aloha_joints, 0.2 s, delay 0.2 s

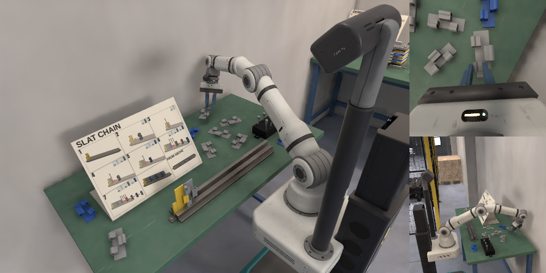R joints 16 54 49 18 95 -138, 701 -108 62, -22 38 -90, 86 51 1, 22. Torso joints 382. Base. Camera -250 730 782, 63 -52 -58, -67 -74 -6
[0.273, 0.951, 0.859, 0.314, 1.660, -2.404, 0.20, 0.382, 0.000, 0.000, 0.000]

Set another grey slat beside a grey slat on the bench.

[0.291, 0.980, 0.865, 0.301, 1.636, -2.436, 0.00, 0.382, 0.000, 0.000, 0.000]
